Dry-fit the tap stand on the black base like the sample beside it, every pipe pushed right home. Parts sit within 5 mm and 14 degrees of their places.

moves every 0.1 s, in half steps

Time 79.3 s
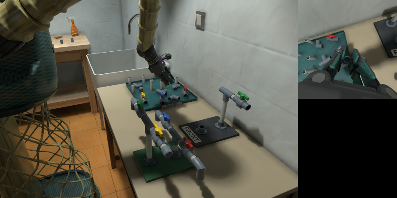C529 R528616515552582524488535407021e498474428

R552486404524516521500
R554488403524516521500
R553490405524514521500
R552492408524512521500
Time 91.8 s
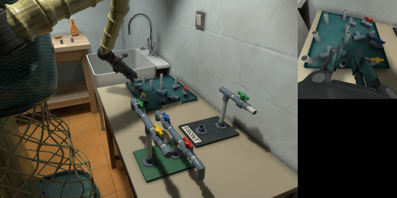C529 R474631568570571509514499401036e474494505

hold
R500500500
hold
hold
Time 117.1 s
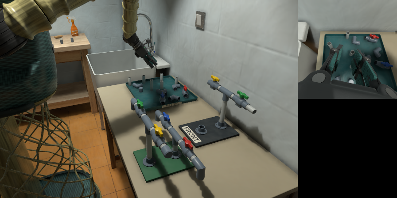C529 R504617589562578511509507401035e478488498

R444550578495472484500e512600532
R447550571496474486500e508600530
R454546560496478489500e511598519
R470538539498484492500e515584505
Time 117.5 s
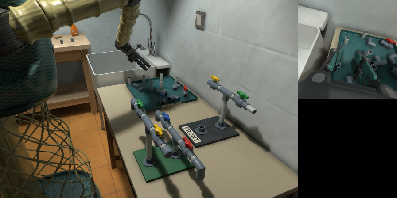C529 R493627605566572519527501404035e480510504

R485528521500490496500e518570494
R493514509e512540493
hold
hold
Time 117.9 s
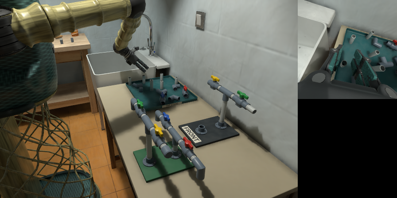C529 R491631608567571522531500405035e482519504

R502500499
hold
hold
hold
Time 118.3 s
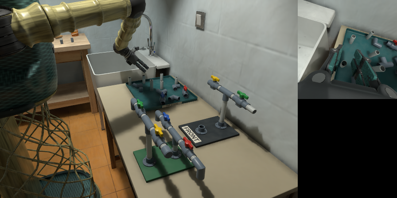C529 R491631608567571522531500405035e482519504

R502522499499500498500
R505546497
R503556498e498544508
R499550498
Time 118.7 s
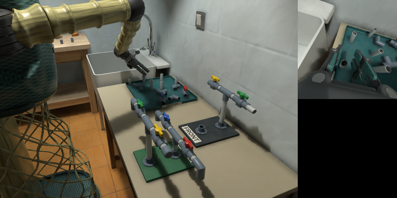C529 R492639607567571521531499405035e482524505

R499542498501500497500
R498534501
R498520501500500500500
hold
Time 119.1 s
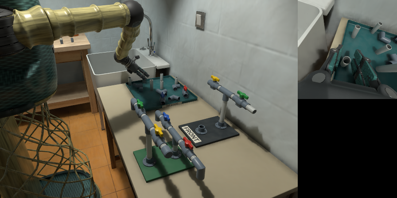C529 R491646607568570521531499405035e480530507

hold
R499498498500500500465
hold
hold
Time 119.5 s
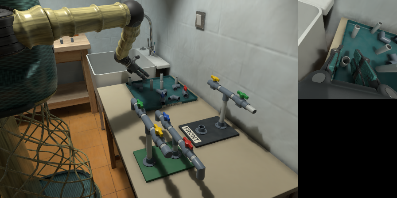C529 R492646607568570521531499405032e480529507

hold
hold
R500500500
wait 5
R502500499
hold
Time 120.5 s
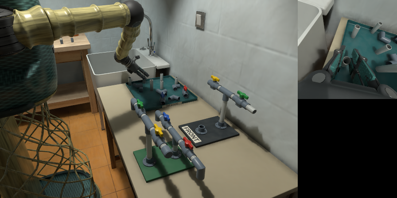C529 R492646607568570521531499405021e480529507

hold
hold
R500476500e507488491
R502452496e509468488
R514434485492500498500e508448486
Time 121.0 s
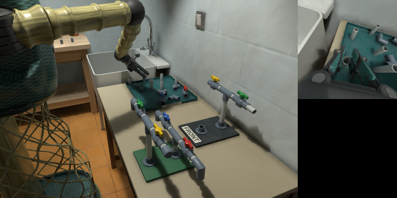C529 R492641607568570521531499405021e481526505

R525430471482498497500e507438484
R542434457472496496500e508434479
R554448442465496493500e507442480
R563458434463496492500e505448481
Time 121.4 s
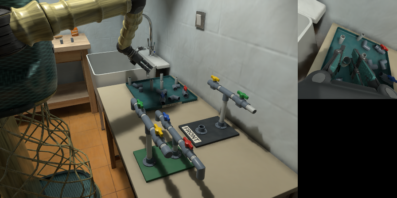C529 R500628598570570511533481408021e483513501

R564464432463494492500e505454481
R565468429463494492500e507462480
R566472428463496492500e505466481
R566476428461496493500e502470485
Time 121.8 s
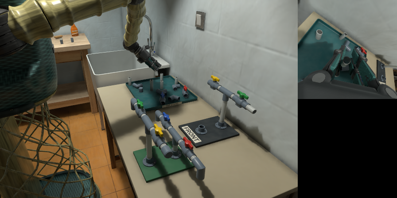C529 R512622585574568497535458416021e485504496

R569478429461496493500e502474487
R568480427463496492500e503478486
R568480427463496492500e501480490
R566484428463494492500e500484493
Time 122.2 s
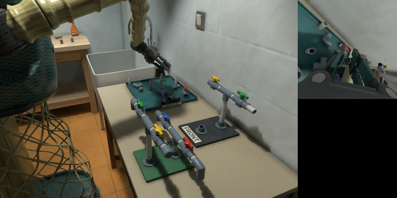C529 R528616567578560480535433435021e485499493

R566486428463494492500e500486493
R565486426463496492500e501492495
R565488426463496492500e501494495
R565490426463494492500e503498493
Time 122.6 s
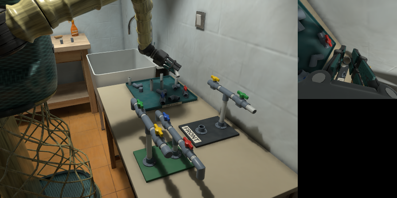C529 R543614551582548468533416458021e486496491

R565492426464494491500e504502495
R565494426464494491500e503504498
R564496427463496492500e503508498
R563498425463496492500e504512500
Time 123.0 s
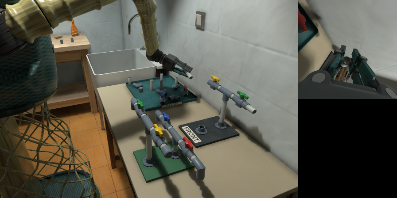C529 R557612536586533460529406483021e487497490

R563502425463494492500e506516499
R555506432468494493500e507520500
R545510443474496495500e507522500
R531512458482498497500e508520498
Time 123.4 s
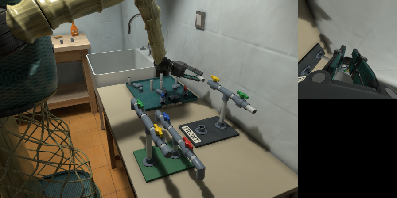C529 R569613521588519457524403508021e488500490

R518514471492498498500
R509510483496500498500
hold
R498498501500500500500
